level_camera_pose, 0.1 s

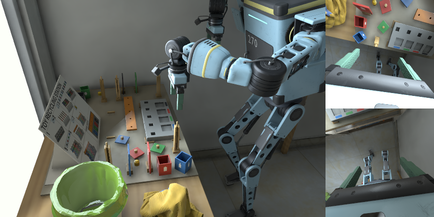R 252 426 1233, 0 100 0, -17 0 99, 110. L 56 502 862, 0 100 0, -17 0 99, 110. Base. Camera 771, 0 54 84, 100 -1 0
R563607558500600500483500599110 L514626465500600500483500599110 B500500500

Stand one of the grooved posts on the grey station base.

B545530558
